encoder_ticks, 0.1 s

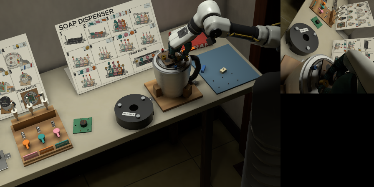R joints -4 38 126 31 -78 -4, 419 -334 1003, 8 -20 -98, 93 37 0, 3, tips 17 34 124, 16 60 125, 6 44 72, -9 40 63, -21 39 57. Torso joints 452. Base. Camera 206 1011 2150, 19 -69 -70, -98 -20 -7
2007,2477,3485,2404,1165,2005,3,17,34,124,16,60,125,6,44,72,-9,40,63,-21,39,57,452,0,0,2048

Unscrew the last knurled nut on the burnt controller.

1988,2642,3447,2692,1293,1783,0,16,41,121,17,51,122,6,44,69,-10,40,61,-20,39,55,452,0,0,2048
